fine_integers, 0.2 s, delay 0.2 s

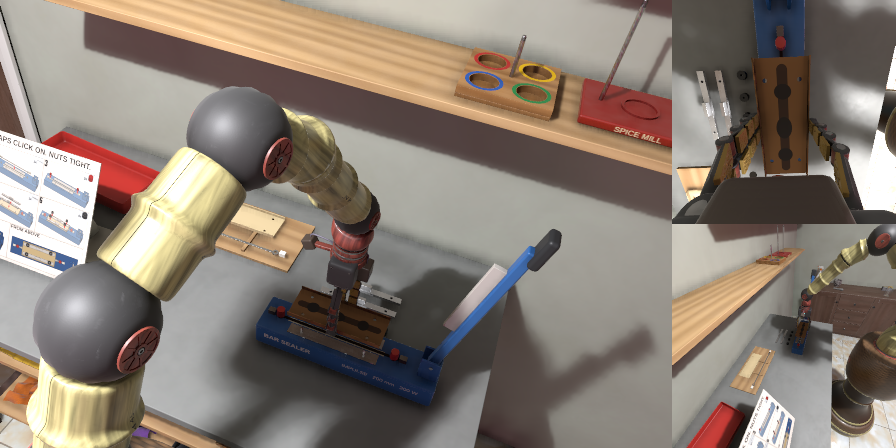R 595 -93 146, 0 0 -100, -100 -7 0, 77. Base. Camera -121 -323 1081, 69 25 -68, 42 -90 9
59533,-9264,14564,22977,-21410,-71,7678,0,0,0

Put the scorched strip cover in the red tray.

59560,-9300,14566,22988,-21422,-85,6642,320,4496,-1
